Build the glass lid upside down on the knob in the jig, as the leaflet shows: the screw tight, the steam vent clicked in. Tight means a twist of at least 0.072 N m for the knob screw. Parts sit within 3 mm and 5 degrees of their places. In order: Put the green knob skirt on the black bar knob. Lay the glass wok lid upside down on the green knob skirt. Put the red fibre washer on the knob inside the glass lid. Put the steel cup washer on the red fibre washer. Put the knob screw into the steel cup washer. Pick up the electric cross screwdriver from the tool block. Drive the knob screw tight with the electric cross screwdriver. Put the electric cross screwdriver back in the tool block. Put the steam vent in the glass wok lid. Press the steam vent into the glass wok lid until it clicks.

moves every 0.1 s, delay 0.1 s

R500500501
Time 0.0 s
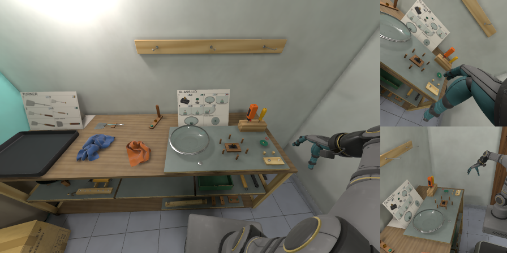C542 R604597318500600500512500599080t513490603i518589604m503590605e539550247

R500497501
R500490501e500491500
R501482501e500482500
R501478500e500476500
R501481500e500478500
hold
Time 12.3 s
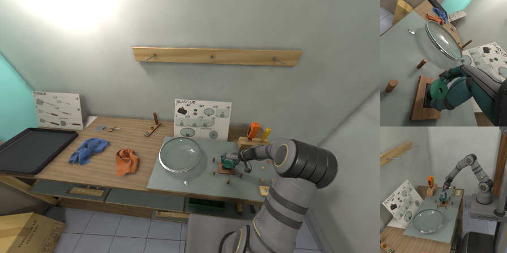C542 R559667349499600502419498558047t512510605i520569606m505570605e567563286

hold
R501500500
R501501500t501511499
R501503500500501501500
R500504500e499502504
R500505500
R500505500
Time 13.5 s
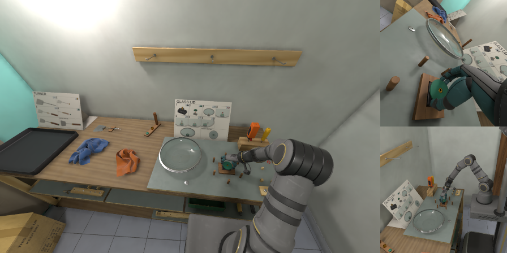C542 R560671349498600502419497559047t512510605i520569606m505570605e568565288

hold
hold
R500501500
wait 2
Rt501506500i500498500m500497500
Rt501500500i500500501m500499500
Rt500499500i500501500m500501500
Rt500498500i500502500m500502500
Rt500498500i500502500m500502500
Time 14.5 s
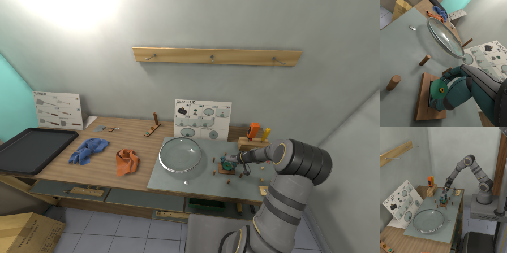C542 R560672349498600502419497559050t512508605i520571606m505572606e568565288

Rt500497500i500503500m500503500
Rt500493500i500506500m500505500
Rt500494500i500504499
Ri500503499
hold
hold
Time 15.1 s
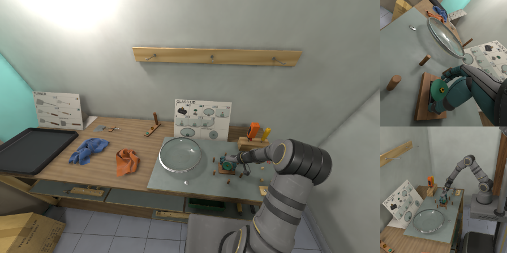C542 R560672349498600502419497559063t512502605i520577605m505577606e568565288

hold
R501489500499499499500t501502500i500497500m500497500
R500478500498496498500t501508500i500491500m500492500
R500470501497491495500t500511500i500488500m500488500
R498469501495485492500t500511500i500488500m500488500
R495470500495481491500t500510500i500488500m500488500
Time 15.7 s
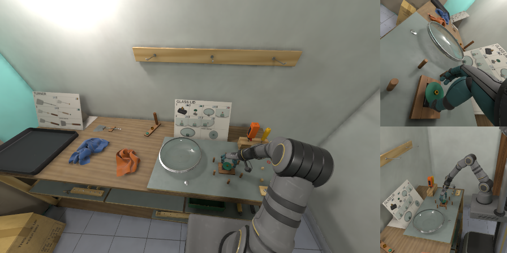C542 R560664349503600499414503552042t513511605i520565605m505566606e564562286

R490471499495479490500t500510500i500495500m500494500
R484475497496478491500t500503500i500496500m500495500
R478480496496478491500t500504500i500498500
R473487496497478491500t500502499m500497499
R470492495498478491500t500507498i499496499m500496498
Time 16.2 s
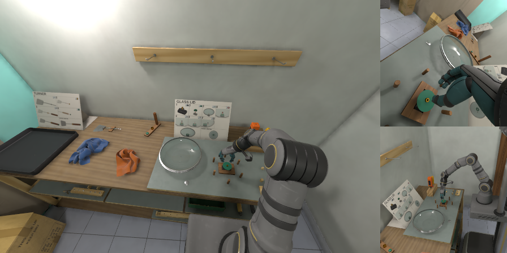C542 R553654348517598497404518522025t513519605i520558605m505558606e557559284

R468496494499478491500t500501500i500499500m500499500
R467498494499478491500i500501500m500501500
R467500493499477492500m500502501
R467500494500477492500i500501500
R468500493501477492500
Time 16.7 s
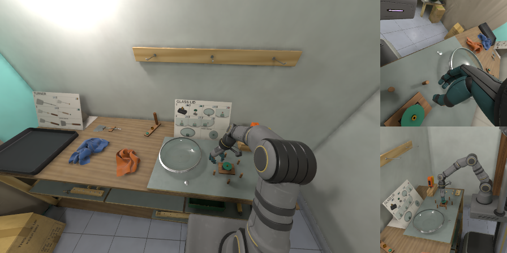C542 R540653345530595503405530490024t513521604i520558605m505557605e551558284

R467500493502478492500
R467500493502478492500
R467500493502477493500
R468500493503477493500
R468500493503477493500
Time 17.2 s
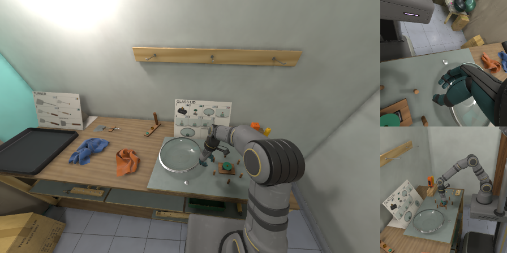C542 R526653343537591518417541462024t513520605i520558605m505558605e545558283

R468500492504477494500
R468500492504477494500
R468500492504477494500
R469500492505477494500
R469500493505477495500
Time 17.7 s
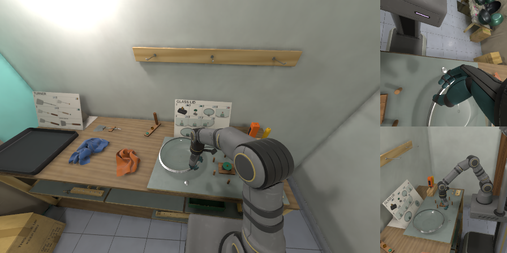C542 R513653340537586536438551440024t513520605i520558605m505558605e539557282

R469500492505477496500
R469500493506478496500
R469500493506478497500
R469500493506477497500
R470500492506477497500
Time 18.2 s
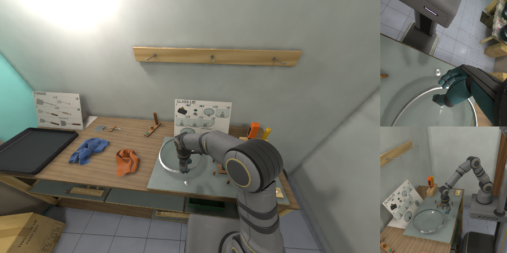C542 R499653337527580553464559428024t513520605i520558605m505558605e535558281

R469501492507477498500
R470503493507477498500
R473506494506479499500
R478510495505482499500
R486516497503488500500
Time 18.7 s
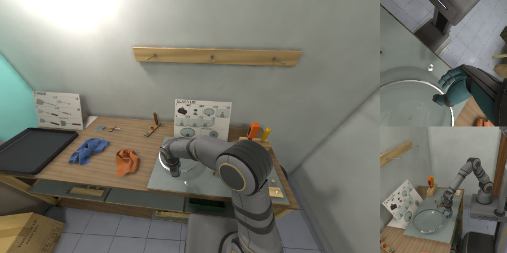C542 R486655335510574566489567426024t513520605i520558605m505558605e530559281

R493519498502494500500
R498515499
hold
R501502500
hold
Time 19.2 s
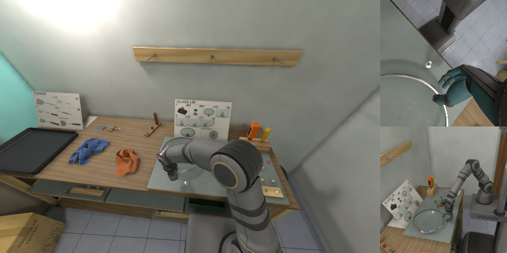C542 R484660334507573568493568427024t513520605i520558605m505558605e528560283

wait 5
R502499501
hold
hold
hold
R501504501
R501510502
R501517504500499500500
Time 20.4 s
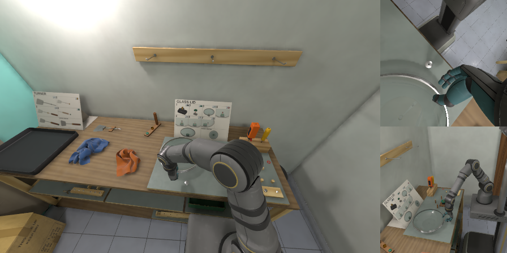C542 R484661335507573568493568427024t513520605i520558605m505558605e528561284

R501521506
R502522509
R502521512
R503518515
R503516518
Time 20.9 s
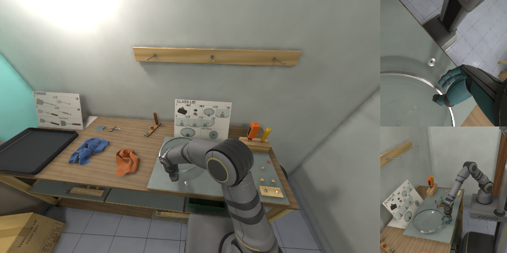C542 R485670338506573568493568427024t513520605i520558605m505558605e526566289

R503514521e494514512
R503512521
R503510519
R502507514
R502504509
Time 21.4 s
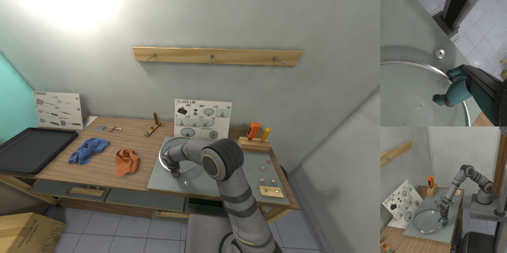C542 R485675346506573568493568427024t513520605i520558605m505558605e524571294

hold
hold
Rt500503500i500498500m500497500
R501500500t500506500i500496500m500495500
Ri500496500m500494500
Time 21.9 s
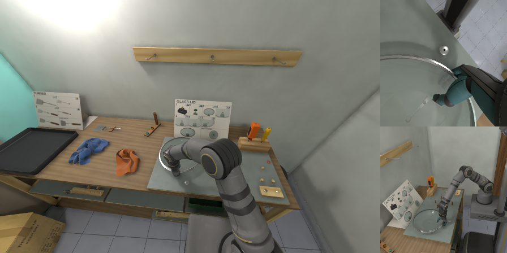C542 R486676348506573568493568427020t513523605i520556605m505555606e524572295

Rt500505500i500495500m500494500
Rt500505500i500495500m500499499
Rt500504500i500501500m500500499
Rt500505500
Rt500505500
Rt500505500
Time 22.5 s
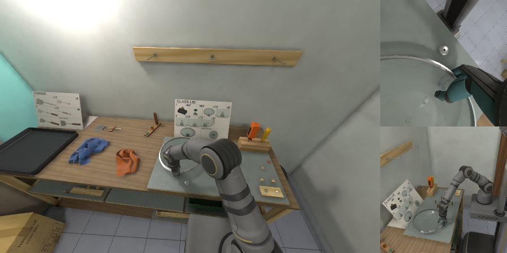C542 R486676348506573568493568427011t513531605i520555605m505554605e524572295

Rt500505500
Rt500503499i500498500m500498499
Rt501511495i499493498m500493497
Rt503520489i498488496m499488495
Rt504525485i498485494m499485493
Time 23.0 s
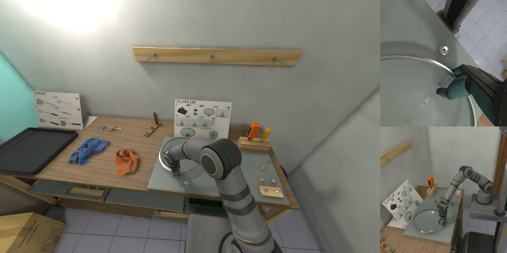C542 R486676348506573568493568427000t513540603i520552605m506552605e524572295

Rt503521487
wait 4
R501498499
hold
hold
hold
R501493501499500500500
R501487502497500500500
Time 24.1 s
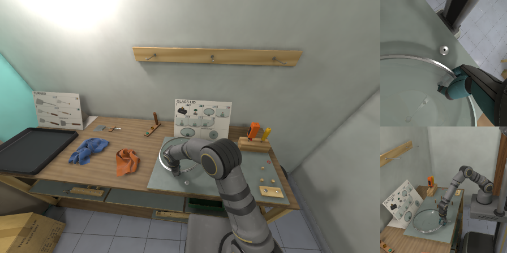C542 R486676348506573568493568427000t514541601i520551604m506551604e524572294

R501478504495500501500
R501471507493500501500
R502461509490500501500
R502454511488500501500
R502450511487500501500
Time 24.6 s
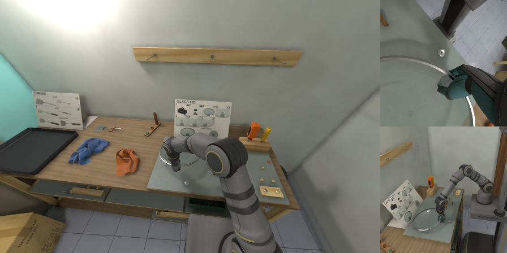C542 R486663350506581559493559420000t514541602i520551604m506551604e529570295

R502449511487500502500
R502448509490500501500
R502448508493501501500
R501453506496504500500
R501460505499508500500
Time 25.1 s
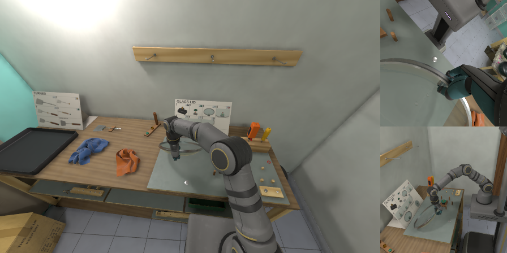C542 R486643353505589546491546412000t514541602i521552604m506551604e531570296

R501469503501513500500
R502477501502517500500
R503481501502520500500
R505484501502521500500
R506485501502521499500
